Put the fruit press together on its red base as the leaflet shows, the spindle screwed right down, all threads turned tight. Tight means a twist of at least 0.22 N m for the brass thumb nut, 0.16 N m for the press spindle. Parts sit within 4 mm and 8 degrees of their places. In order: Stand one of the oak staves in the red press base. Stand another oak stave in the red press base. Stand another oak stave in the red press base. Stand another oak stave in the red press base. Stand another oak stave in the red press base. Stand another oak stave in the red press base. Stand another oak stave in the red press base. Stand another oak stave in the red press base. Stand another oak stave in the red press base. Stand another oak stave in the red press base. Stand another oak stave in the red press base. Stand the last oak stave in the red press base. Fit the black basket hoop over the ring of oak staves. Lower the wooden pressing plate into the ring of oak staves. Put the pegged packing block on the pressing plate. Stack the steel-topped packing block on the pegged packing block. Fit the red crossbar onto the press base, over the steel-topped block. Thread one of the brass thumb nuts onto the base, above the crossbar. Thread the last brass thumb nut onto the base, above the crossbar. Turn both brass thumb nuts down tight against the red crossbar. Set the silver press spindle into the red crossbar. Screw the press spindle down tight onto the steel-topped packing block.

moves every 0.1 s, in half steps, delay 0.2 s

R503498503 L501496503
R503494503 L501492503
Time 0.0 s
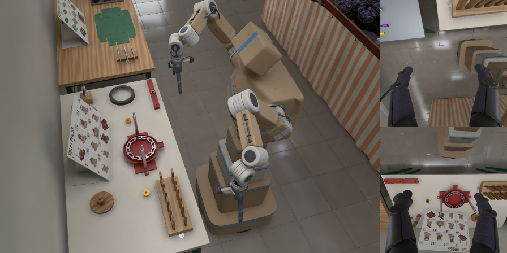C550 R487783557500600500524500403126t500426646i500574647e522710603 L548801399500600500477500597126t500575646i500426647e552715454

R503484503e486496497 L503482503e484502498
R503470503e477488498 L503468503e474496496
R501456503e477476498 L501456503e474486496
R501446503e486470492 L501446503e482476495
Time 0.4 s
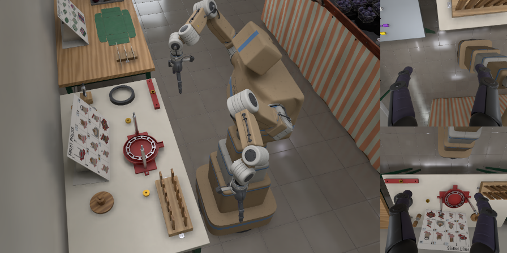C550 R487782557500600500524500403126t500426646i500574647e521710603 L548800399500600500477500597126t500575646i500426647e551715454

R503442503e491466490 L503442503e487472495
R503448503e495464492 L503448503e489472496
R503458503e496464494 L503456503e489474494
R501458503e498462495 L503456503e489472494
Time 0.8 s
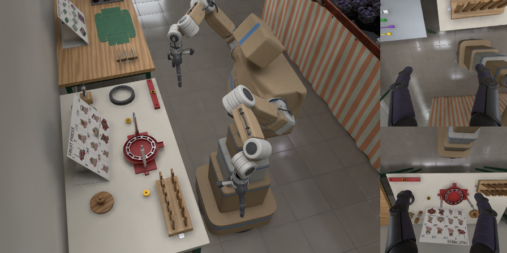C550 R487770557500600500524500403126t500426646i500574647e518703602 L548788399500600500477500597126t500575646i500426647e547710453

R501458503e497460497 L501456503e491470495
R503456503e500458496 L501454503e491470495
R503456503e500458496 L503454503e491472495
R503454503e500458496 L503452503e491470495
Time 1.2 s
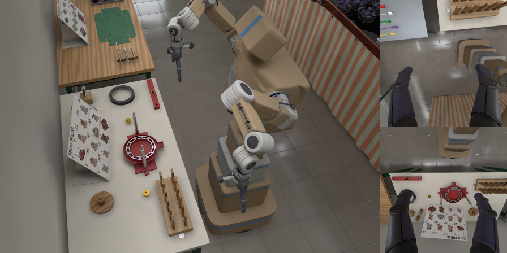C550 R487762557500600500524500403126t500426646i500574647e518695602 L548779399500600500477500597126t500575646i500426647e545704453

R503458503e497460497 L503456503e493470495
R503460503e494462498 L503460503e495466496
R503470503e491468501 L503470503e493470497
R503484503e494482500
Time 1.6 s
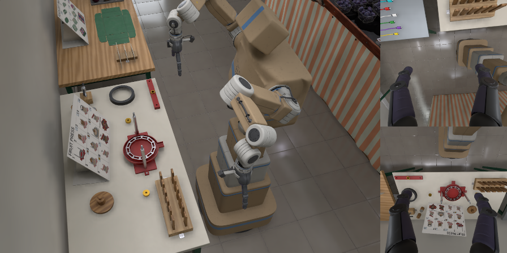C550 R487753557500600500524500403126t500426646i500574647e518686602 L548770399500600500477500597126t500575646i500426647e544697452

hold
hold
hold
L503494503
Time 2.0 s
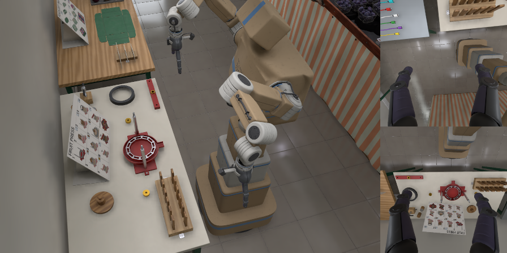C550 R487750557500600500524500403126t500426646i500574647e517681603 L548768399500600500477500597126t500575646i500426647e543693452

hold
L504496501
L508498501500502496500
L515500499497504490500
L523502496497506486500
L530504494497508480500
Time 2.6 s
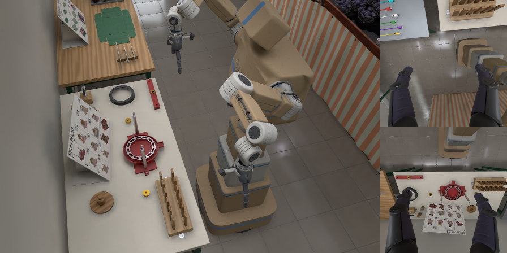C550 R487750557500600500524500403126t500426646i500574647e517681603 L549768399501600500477500597126t500575646i500426647e543694451

L537506493497510473500
L545504489496512466500e481528506
L552500488496514460500e478532507
L556496487498514454500e476540508
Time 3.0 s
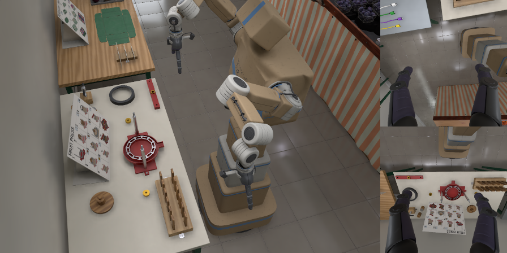C550 R487750557500600500524500403126t500426646i500574647e517681603 L553769397512599498482504598126t500575646i500426647e540698452

L561490487498516448500e474548507
L559482486500516444500e473554509
L557472485501516441500e472562511
L554464488503516435500e474570512
